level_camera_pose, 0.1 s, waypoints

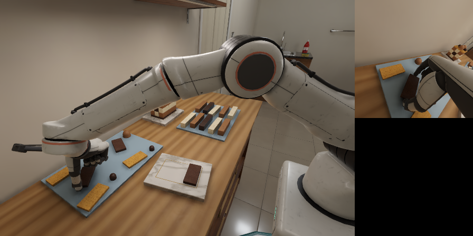R -337 471 460, -17 98 -1, -12 -1 99, 60, tips 21 11 176, 22 122 178, 9 62 100, -14 57 90, -30 56 81. Base. Camera 509, 0 47 88, 100 1 0
R416618365483598499488499599060t500500500i500500500m500500500r500500500l500500500 B500500500

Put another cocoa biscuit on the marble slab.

R418613365484599499488499599045t500507500i501493500m500500497r500501496l500501497
